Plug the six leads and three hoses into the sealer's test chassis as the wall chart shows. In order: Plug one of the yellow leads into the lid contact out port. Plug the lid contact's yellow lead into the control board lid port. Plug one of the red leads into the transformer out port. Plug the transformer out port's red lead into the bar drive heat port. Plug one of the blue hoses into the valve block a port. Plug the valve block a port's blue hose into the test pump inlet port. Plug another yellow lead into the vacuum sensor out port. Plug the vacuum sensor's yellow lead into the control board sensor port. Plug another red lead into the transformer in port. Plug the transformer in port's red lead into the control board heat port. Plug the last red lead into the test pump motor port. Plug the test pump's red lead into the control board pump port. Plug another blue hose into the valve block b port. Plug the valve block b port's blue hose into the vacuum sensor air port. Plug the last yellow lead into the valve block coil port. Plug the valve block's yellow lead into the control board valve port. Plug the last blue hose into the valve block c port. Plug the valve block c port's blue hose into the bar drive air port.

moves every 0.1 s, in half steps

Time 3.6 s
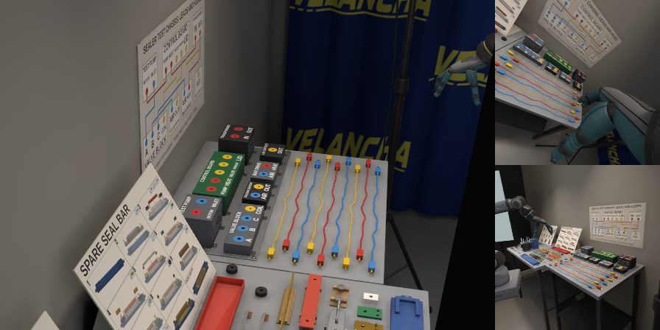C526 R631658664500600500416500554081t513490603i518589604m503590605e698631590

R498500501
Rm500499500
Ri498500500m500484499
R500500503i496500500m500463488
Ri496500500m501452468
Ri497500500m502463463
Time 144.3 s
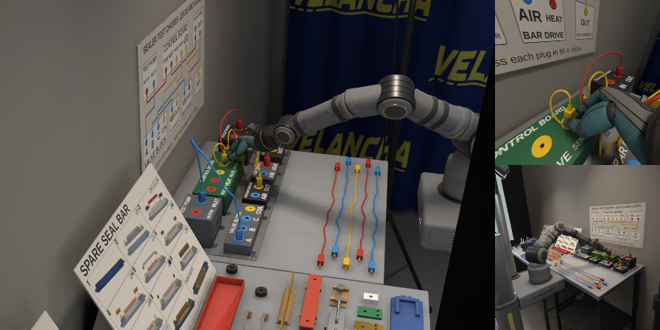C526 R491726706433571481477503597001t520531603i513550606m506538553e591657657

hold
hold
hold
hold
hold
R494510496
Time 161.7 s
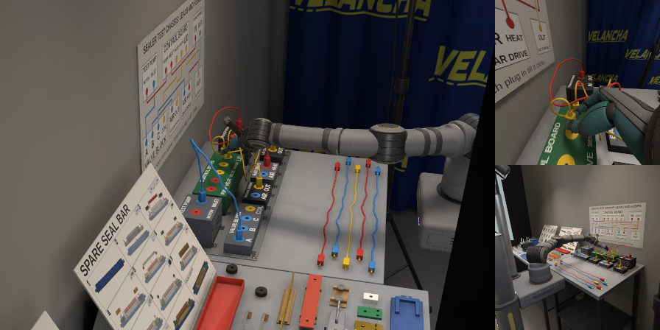C526 R490718704434570528541502591002t515530605i513551606m505537553e587682644

hold
hold
R501504502
R503510503
R503512503499500498500
R503512501
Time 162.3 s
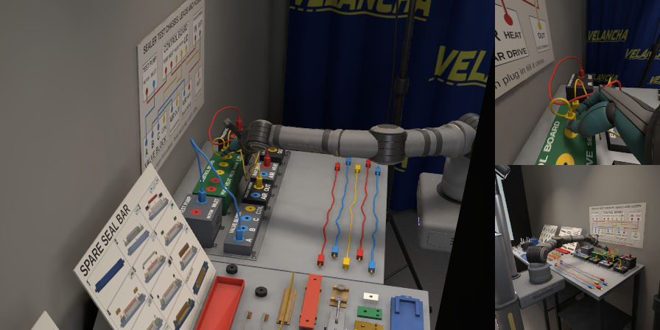C526 R490720704434570528541502591002t515530605i513551606m505537553e587682644

R501512502
R501512502
R501510502
R501508502
hold
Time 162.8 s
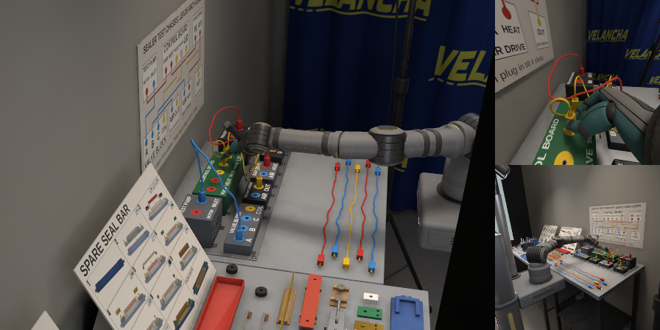C526 R490722704435571528541502591002t515530605i513551606m505537553e587683645

hold
hold
R498510501t501527487i506471486
R498516501t502533482i507465480
R497522499t503534481i508464479
R496526499
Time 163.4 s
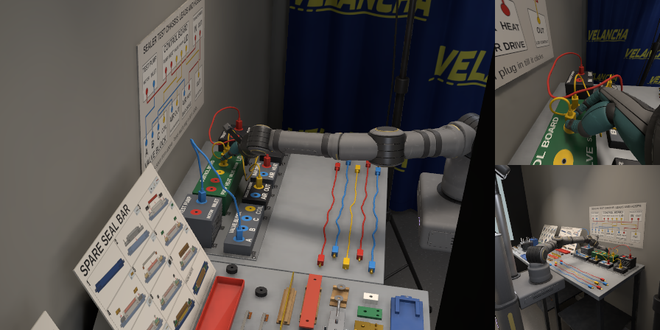C526 R490723704435570528541502591001t516531604i513551606m505537553e587684645

R496526499498500501500t502533481
R496526499
R493524498
R492518496t500532482i508464478
hold
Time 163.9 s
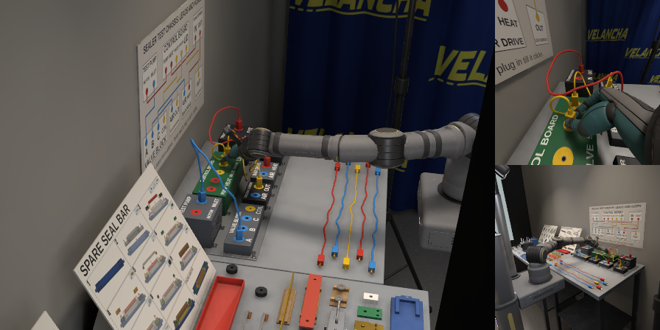C526 R490725704434570528541502591001t517531604i513552606m505537553e586685645

R496514495
R497514497
R495514497
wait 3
R496508501
R499500503t499525488i505471486
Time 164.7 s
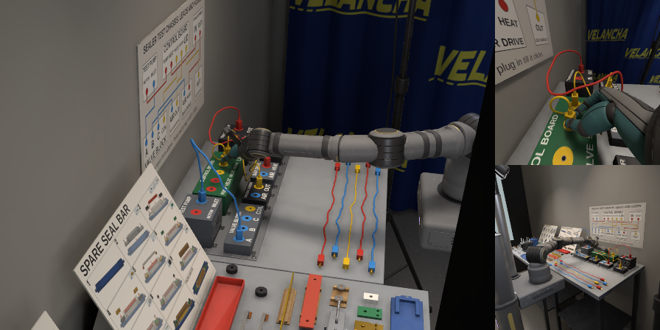C526 R490725704434570528541502591001t517531604i513552606m505537553e587685645

R499498503t499509497i501489497
R501496504t500499500i500501500
Ri500501500
Rt501499500i500502500
Rt501499500i500502500
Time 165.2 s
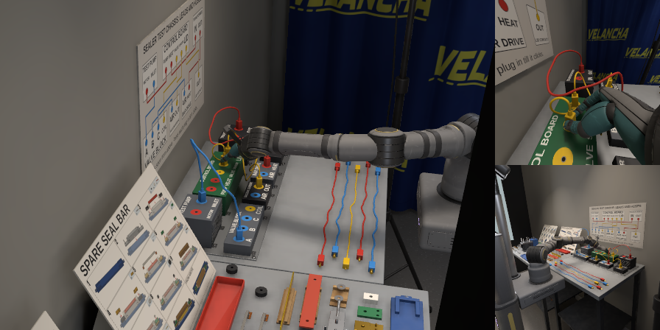C526 R490724704435570528541502591005t516528605i513554606m505537553e587684645

Rt500495499i500505499m500500501
Rt498493499i500504499m500500502
Rt497494500i500502499m500499506
Rm500500505
R504494499t498499501i500499500m500500505
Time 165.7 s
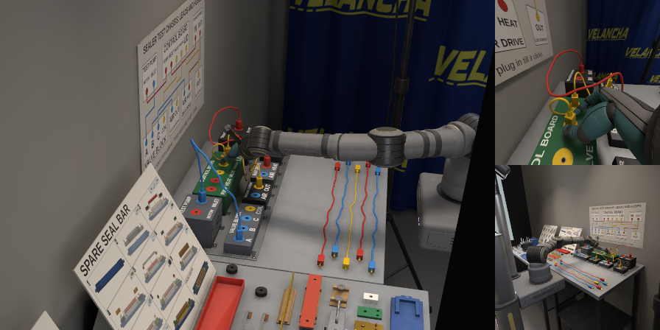C526 R490724704435570527541502591013t514522604i513558605m505537557e587684645

R511488496i500499500m500500502e508496480
R524472490t499501500m500500502e519488460
R539456483m500500502e525472446
R556440478e542456428
R573428472m500500502
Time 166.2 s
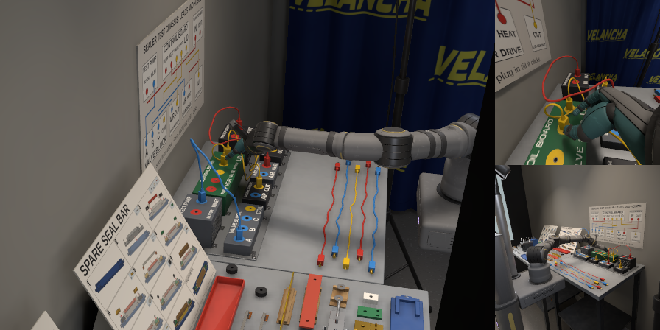C526 R495719702434570527541503591012t513522605i513557605m505537561e590681638

R591424471
R606424470
R619430470
R630438473
R629448475
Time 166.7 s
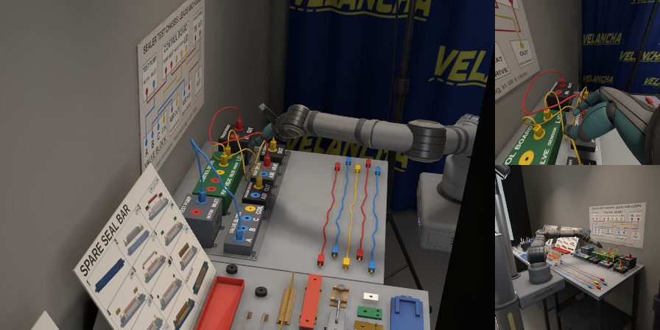C526 R514705696434570527540503591012t513522605i513557605m505537562e605668621

R619458478
R596468484
R568476491
R541486495
hold
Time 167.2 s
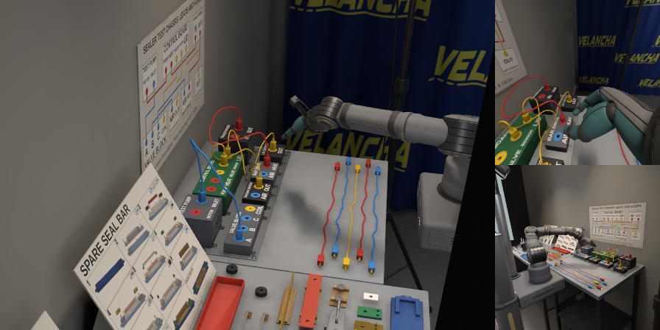C526 R532699693434570527541503591012t513522605i513557605m505537562e619662613

hold
hold
hold
B500501500
B500509500
R501500502 B500525500
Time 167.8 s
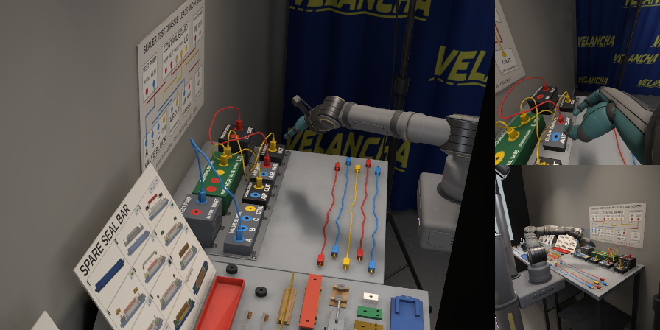C526 R532698692435570527541503591012t513522605i513557605m505537562e620662612

B501541500
B501550500
B501550500
B500542500
B500527500
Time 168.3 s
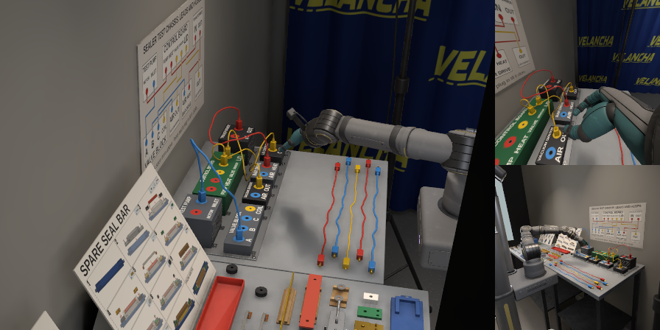C526 R528698669435570528541502591012t513522605i513557605m505537562e615662590

hold
hold
hold
hold
hold
